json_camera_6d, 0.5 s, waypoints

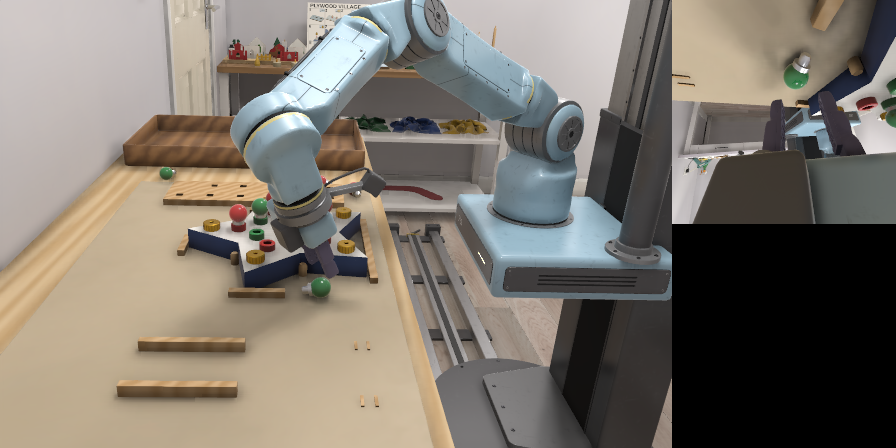R -11 54 791, 29 78 56, -53 -35 77, 35. Base. Camera 1181, 3 -92 -38
{"arm": {"position": [-0.011, 0.054, 0.791], "rotation": [-0.795, 0.521, -0.312, -0.533, -0.352, 0.770], "gripper": 0.035}, "base": [0.000, 0.000, 0.000]}

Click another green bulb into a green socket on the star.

{"arm": {"position": [0.005, 0.048, 0.801], "rotation": [-0.044, 0.819, -0.572, -0.999, -0.053, 0.000], "gripper": 0.035}, "base": [0.000, 0.000, 0.000]}
